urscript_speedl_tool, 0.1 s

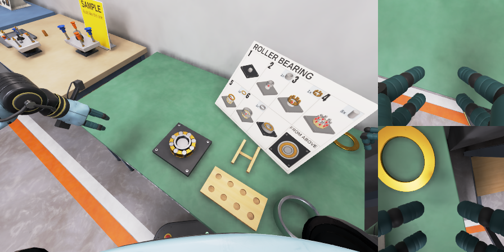R 639 474 242, 0 100 4, 66 3 -75, 30, tips 19 -23 109, 19 23 109, -19 23 109, -19 -23 109. L -318 409 326, 14 91 40, 95 0 -32, 37, tips 18 27 131, 19 -26 131, -19 -27 131, -19 27 131. Base. Camera 539, 0 80 60, 100 0 0

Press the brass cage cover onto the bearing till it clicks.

speedl(in_tool([0.101, -0.054, 0.112, 0.01, -0.06, 0.31]), a=5) # right
rq_move(185) # right
set_thumb([0.000, 0.000, 0.000]) # right
set_index([0.000, 0.000, 0.000]) # right
set_middle([0.000, 0.000, 0.000]) # right
set_ring([0.000, 0.000, 0.000]) # right
speedl(in_tool([0.000, 0.000, 0.000, 0.00, 0.00, 0.00]), a=5) # left
rq_move(171) # left
set_thumb([0.000, 0.000, 0.000]) # left
set_index([0.000, 0.000, 0.000]) # left
set_middle([0.000, 0.000, 0.000]) # left
set_ring([0.000, 0.000, 0.000]) # left
set_base([0.000, 0.000, 0.00])
